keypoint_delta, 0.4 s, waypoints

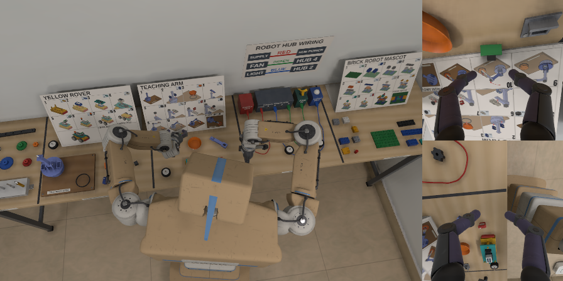R 170 1312 520, 1 100 0, 1 0 -100, 45, tips 0 -31 146, 0 31 146. L -175 1370 693, 0 68 73, -100 0 0, 59, tips 0 38 146, 0 -38 147. Base. Camera 1437, 0 91 42, 100 -1 0

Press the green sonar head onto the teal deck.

R500500500500500504500500495i500500500 L502548499502499500493499502t500500500i500500500 B500500500
